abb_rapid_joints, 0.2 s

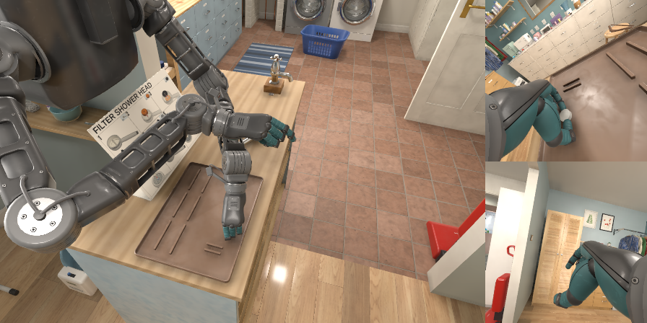R joints 54 34 -75 118 -14 -70 103, 573 0 326, 61 39 -69, 78 -20 59, 38, tips 15 10 124, 15 83 125, 6 44 74, -10 40 66. L joints 35 11 -66 75 50 -46 -21, 471 -94 0, 1 -2 -100, -34 94 -2, 11, tips 17 -28 106, 18 -63 108, 6 -43 74, -10 -40 66. Torso joints 589. Base. Camera 696 -547 784, -27 67 -69, 93 38 0
T_ROB_R: MoveAbsJ [54.1,34.0,-75.3,118.3,-13.9,-69.8,103.3], vmax, fine, tool0;
T_ROB_R: g_MoveTo 38.0;
T_ROB_R: Set_thumb [15.0,10.3,124.4];
T_ROB_R: Set_index [15.3,82.9,125.0];
T_ROB_R: Set_middle [6.4,43.6,74.1];
T_ROB_R: Set_ring [-10.2,40.2,65.9];
T_ROB_L: MoveAbsJ [35.0,11.4,-66.3,74.5,49.6,-45.9,-21.2], vmax, fine, tool0;
T_ROB_L: g_MoveTo 10.5;
T_ROB_L: Set_thumb [17.5,-27.6,106.4];
T_ROB_L: Set_index [18.1,-63.0,107.9];
T_ROB_L: Set_middle [5.9,-43.2,73.8];
T_ROB_L: Set_ring [-9.8,-40.2,65.9];
Set_torso [589.4];
Set_base [0.0,0.0,0.0];

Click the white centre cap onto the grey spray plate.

T_ROB_R: Set_thumb [15.0,10.0,124.5];
T_ROB_R: Set_index [15.4,83.8,124.9];
T_ROB_R: Set_middle [6.4,44.1,73.6];
T_ROB_R: Set_ring [-10.2,40.3,66.2];
T_ROB_L: MoveAbsJ [34.8,11.4,-66.3,74.4,49.6,-45.8,-21.3], vmax, fine, tool0;
T_ROB_L: g_MoveTo 7.9;
T_ROB_L: Set_thumb [17.5,-29.5,105.3];
T_ROB_L: Set_index [17.9,-62.0,107.2];
T_ROB_L: Set_middle [5.9,-43.2,70.8];
T_ROB_L: Set_ring [-9.8,-40.2,62.8];
